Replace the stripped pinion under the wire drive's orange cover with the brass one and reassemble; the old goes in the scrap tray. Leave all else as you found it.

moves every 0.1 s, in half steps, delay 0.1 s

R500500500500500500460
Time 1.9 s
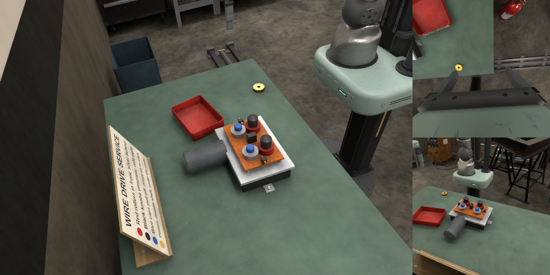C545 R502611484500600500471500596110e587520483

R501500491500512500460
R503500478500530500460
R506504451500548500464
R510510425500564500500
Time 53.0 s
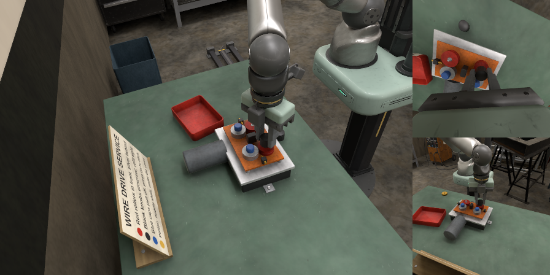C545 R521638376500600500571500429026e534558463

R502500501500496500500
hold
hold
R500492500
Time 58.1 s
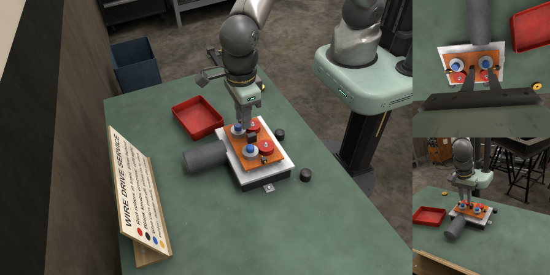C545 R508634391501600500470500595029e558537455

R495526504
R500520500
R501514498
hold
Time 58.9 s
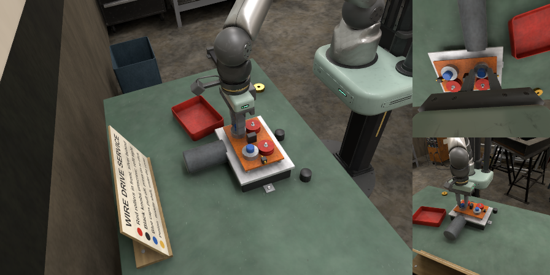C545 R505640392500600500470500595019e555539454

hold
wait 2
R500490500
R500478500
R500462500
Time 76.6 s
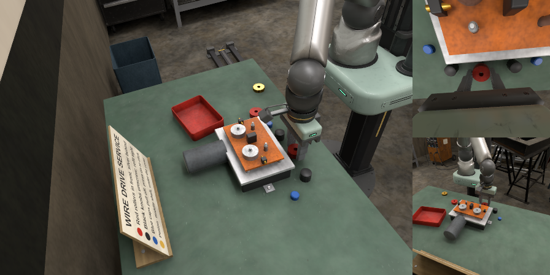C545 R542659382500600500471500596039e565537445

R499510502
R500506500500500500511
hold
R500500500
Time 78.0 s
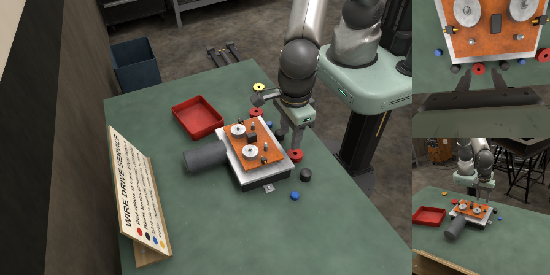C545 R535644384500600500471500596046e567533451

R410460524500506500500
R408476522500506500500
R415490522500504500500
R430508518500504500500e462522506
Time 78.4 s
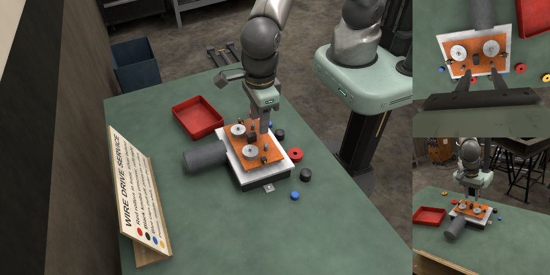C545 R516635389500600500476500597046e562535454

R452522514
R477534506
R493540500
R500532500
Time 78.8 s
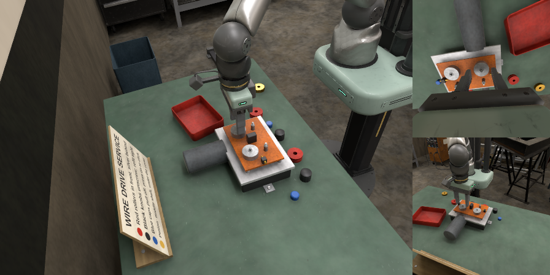C545 R505639392500600500477500597046e555539455

R500518500
R500508500
R500506500
hold
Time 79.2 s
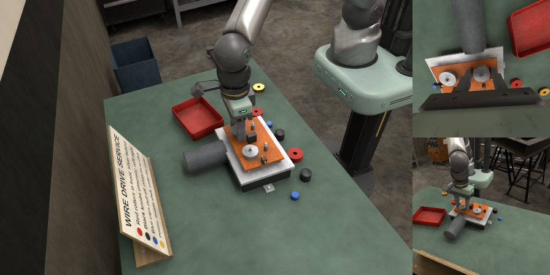C545 R505644392500600500477500597046e554541453

hold
R500500500500500500460
R500500500500500500460
R500500500500500500490
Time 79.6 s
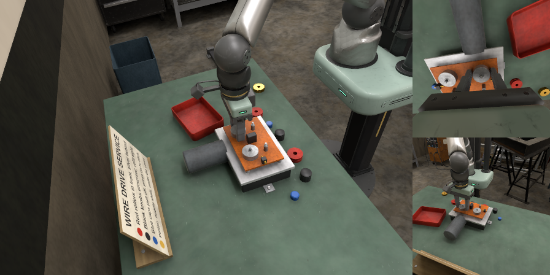C545 R505644392500600500477500597039e554541453

R500500500500500500490
R500500500500500500490
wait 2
R500492500
R500480500
R500462500
R499450504
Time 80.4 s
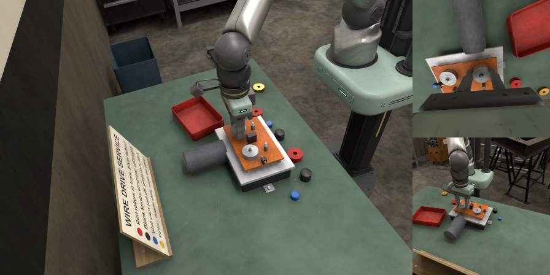C545 R505642392500600500477500597039e555540454

R500450522
R503464543500498500500
R504492570500496500500
R505522590500494500500
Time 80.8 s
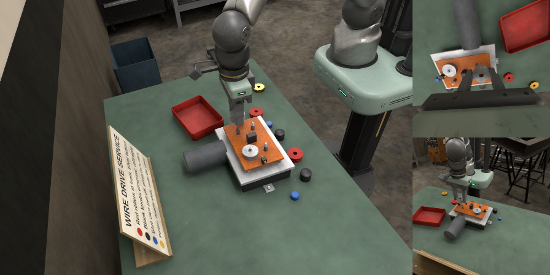C545 R505633397500600500477500597039e559535458

R504546594500494500500
R505560585501494498500
R504572573501496498500
R503578557500496500500
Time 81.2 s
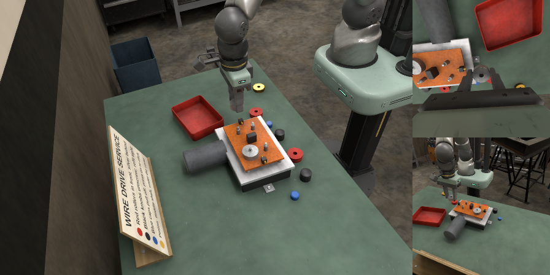C545 R506642416500600500472500596039e561532467

R502572537
R502560518e468520500
R500542507
R499524502
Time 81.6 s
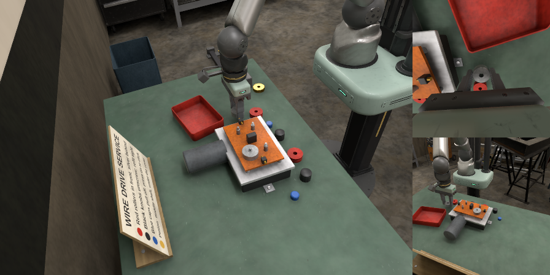C545 R507657425500600500470500596039e555535468

R501510498
R501506498500500500511
hold
hold
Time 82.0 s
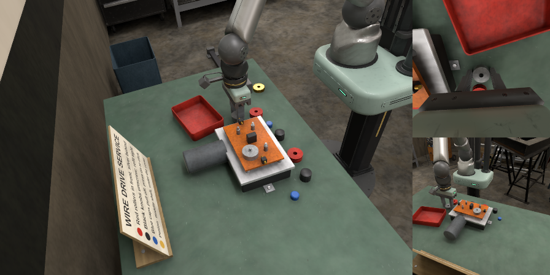C545 R507661425500600500471500596051e553537467

hold
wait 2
R500482500
R500460500500500500496
R501434488
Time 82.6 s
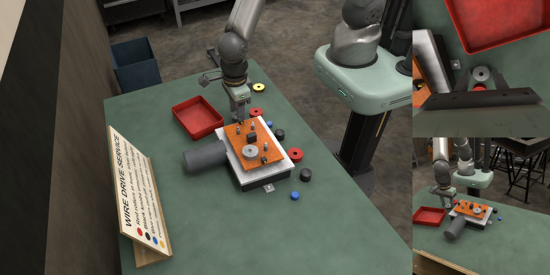C545 R506658425500600500471500596050e554536468

R502416472
R505414450500498500500
R506424430500496500500
R507442411
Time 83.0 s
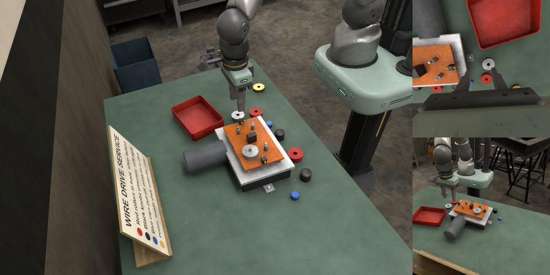C545 R507641417500600500470500595046e561531468

R508456402500496500500
R509470397500496500500
R508480395500496500500
R509494393500496500500
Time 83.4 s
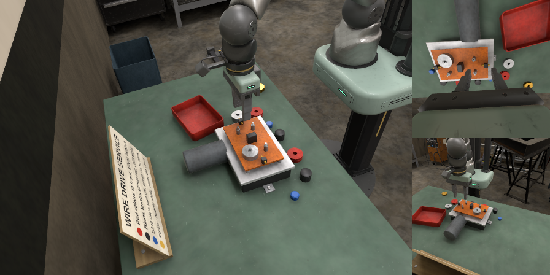C545 R509632395500600500467500594046e561533460

R509508397500496500500
R507526418500496500500
R503540442e475538462
R501546469
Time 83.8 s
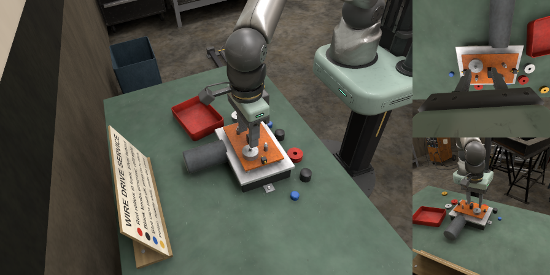C545 R511635375500600501464500593046e556542447

R501544491
R503532499
R499518502
R497508501
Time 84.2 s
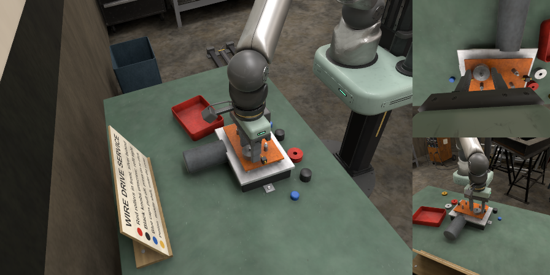C545 R511643373500600500464500593046e553546443

R499506502
hold
R500502500500500500460
R500500500500500500460
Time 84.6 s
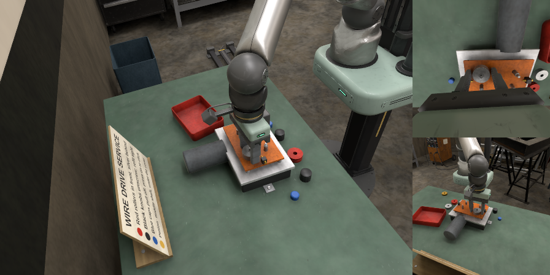C545 R511644373500600500464500593045e552547443

R500500500500500500461
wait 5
R500490500
R500480500
R500464500
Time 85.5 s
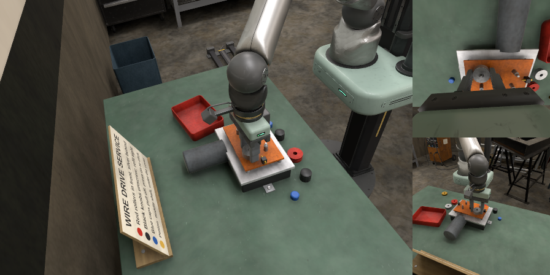C545 R511643373500600500464500593039e553547443

R502450497
R509450482
R520464460500502500500
R531494436500504500500
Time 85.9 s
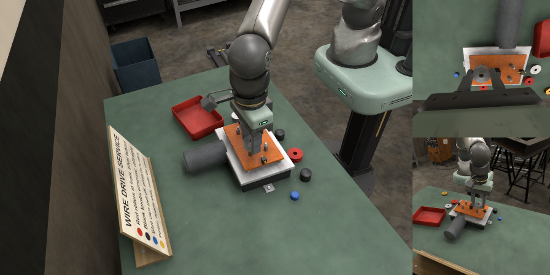C545 R512634370500600500464500593039e555544444

R540522419500506500500
R540546416500506500500
R537562424500506500500
R531574436
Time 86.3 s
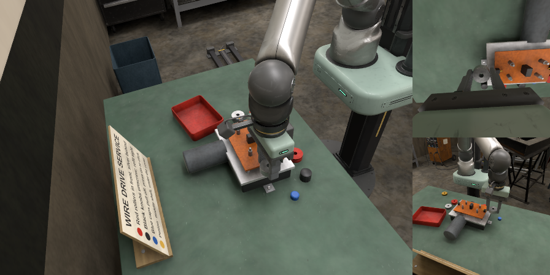C545 R520640353500600501468500595039e556551433

R526578447499504502500
R515572467
R508560484
R502540497e487522494
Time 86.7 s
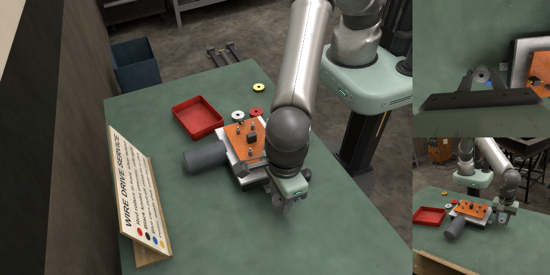C545 R525656344500600500471499596039e556562422

R503524499e488514499
R500512500e496506499
R500506500500500500511e498502499
hold
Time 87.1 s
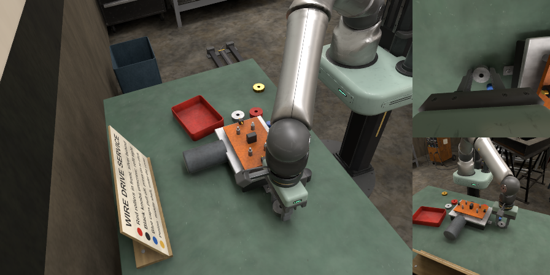C545 R525661343500600500471500596041e555565420

hold
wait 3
R500482500
R499460502500500500474
R497436508
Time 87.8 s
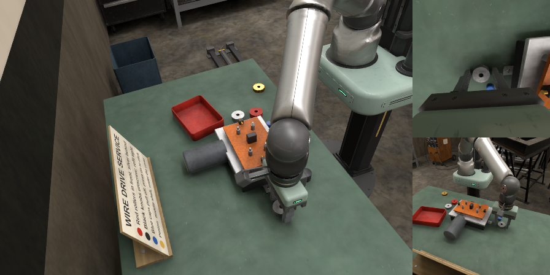C545 R525660343500600500471500596050e555565421

R493422517
R491420535
R486428553
R479442570
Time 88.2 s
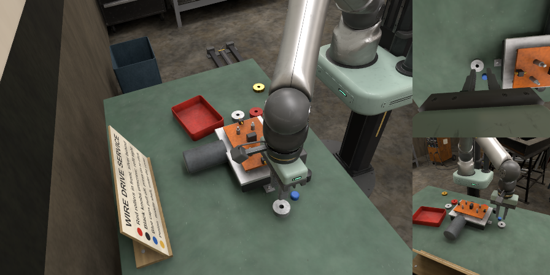C545 R524644347499600500471500596024e557556427

R475454580
R474468586
R474482589
R475496587
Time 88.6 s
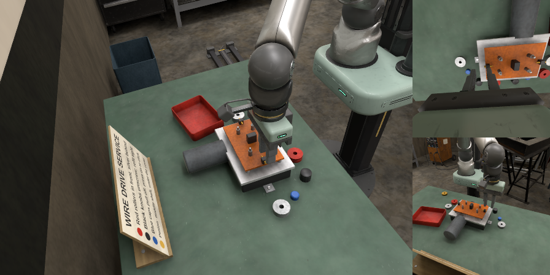C545 R519634364500600500471500596024e558544440

R476506578
R480518562
R487528544
R494536523
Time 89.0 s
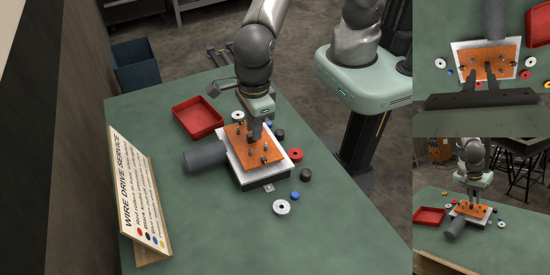C545 R514635381500600500471500596024e559538450

R498538506
R500528500
R501514498
R501508498
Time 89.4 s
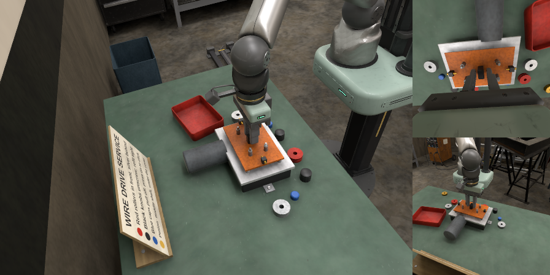C545 R513642384500600500471500596024e557540450

R500506500
hold
R500500500
R498500499500500500476
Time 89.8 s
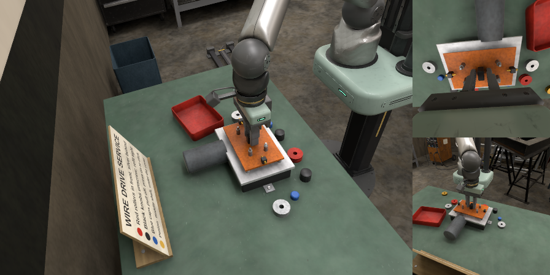C545 R513643384500600500471500596024e557540450

hold
R500500500
hold
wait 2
R500490500
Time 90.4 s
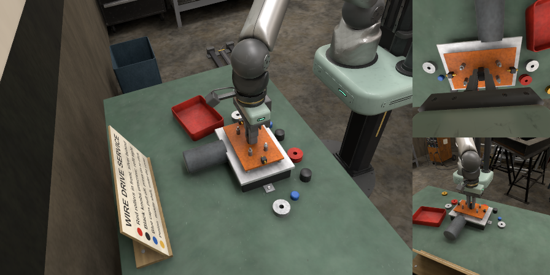C545 R513643384500600500471500596014e557540450

R500478500
R500456500
R504440498
R516440484
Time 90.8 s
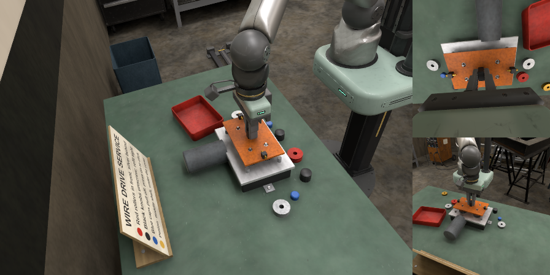C545 R513637384500600500471500596014e558539451

R531452468
R549472449e513500485
R563490434
R570506429
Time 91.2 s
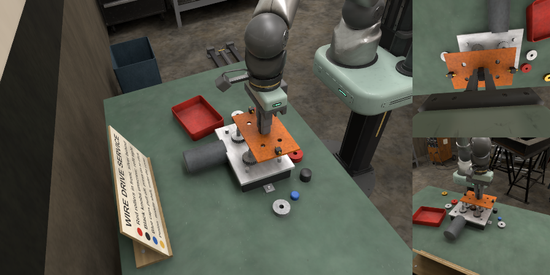C545 R521628376500600500471500596014e562537450

R572514428
R570520429
R568526430498500499500
R567532432
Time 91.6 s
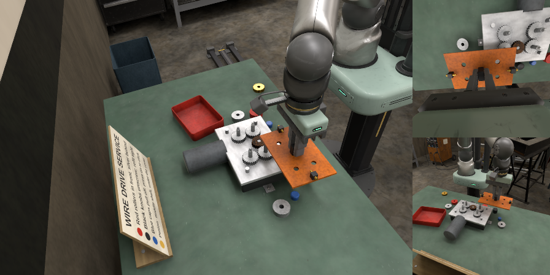C545 R537632360500600500471500596014e565540440

R566536434
R562542436
R560548439
R555556443
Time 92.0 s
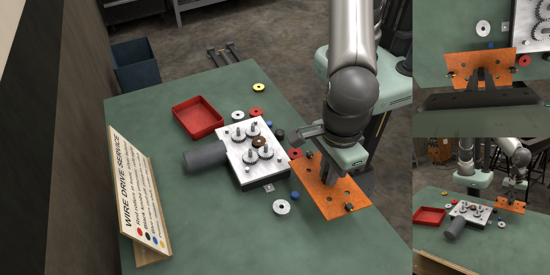C545 R551641345500600500471500596014e568546428

R547560452
R530558470
R518552483
R507536493
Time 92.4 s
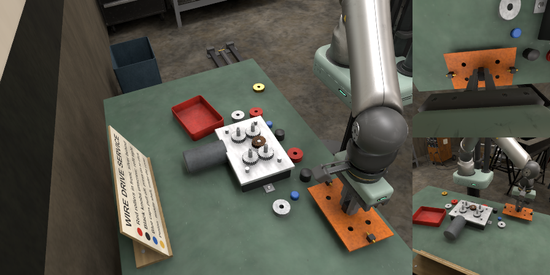C545 R560654336500600500471500596014e571555418

R501520498
R499508502
R500506500500500500511
R500504500
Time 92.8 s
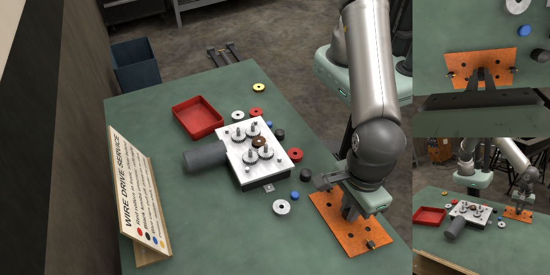C545 R560659336500600500471500596014e570558415

hold
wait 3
R500494500
R500484500
R500472500
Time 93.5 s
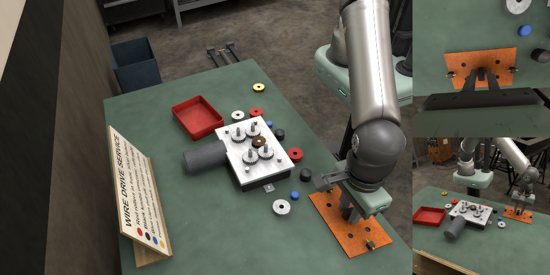C545 R560659336500600500471500596025e570558415

R498460503500496500521
R485450519500472500500e484476530
R469444535500446500500
R452448554500436500500
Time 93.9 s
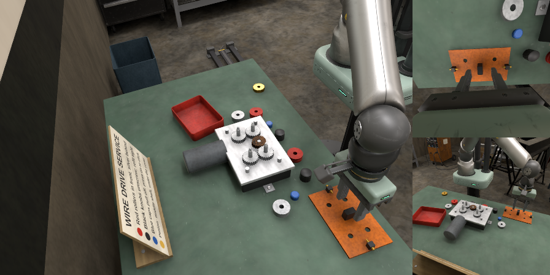C545 R559651337500600500462500593046e570554419

R443456567500436500500
R436464577501440498500
R435468579501444498500
R434476576502448501500
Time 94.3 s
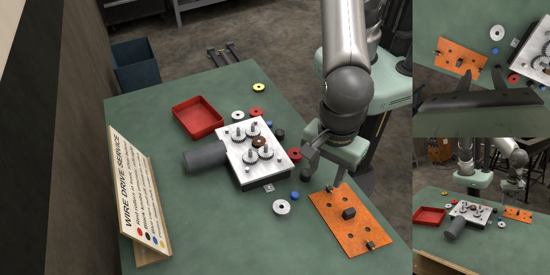C545 R547640352500600500424500565046e563546433

R433482578502448501500
R432488580500444500500
R432496580500442500500e465492566
R433510578500436500500
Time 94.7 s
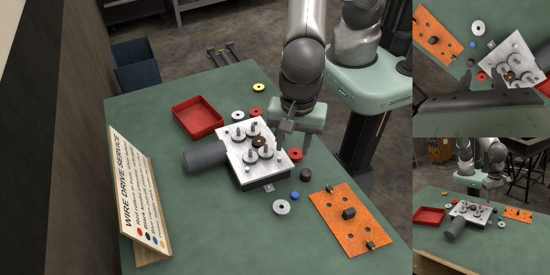C545 R532636369500600500404500529046e557541448

R438524571500434500500
R455540552500440500500
R473550533502452501500
R487546513502472501500
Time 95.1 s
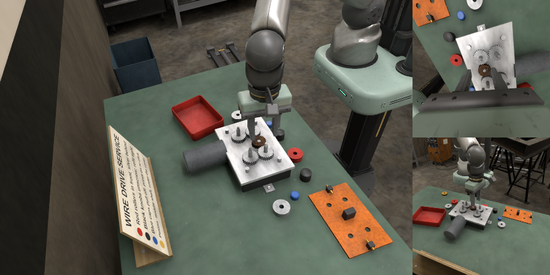C545 R520641384500600499402500482046e549542460

R498532503
R500518500
R500508500500502500460
R500504500500500500460
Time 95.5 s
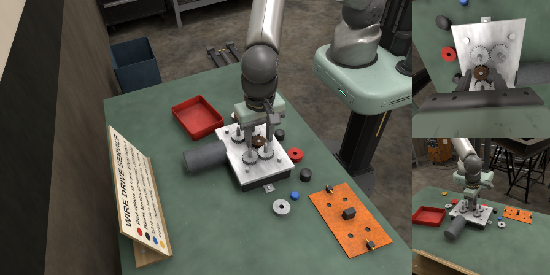C545 R518648386500600500405500470046e546545459

R500502500500500500462
hold
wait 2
R500494500
R500484500
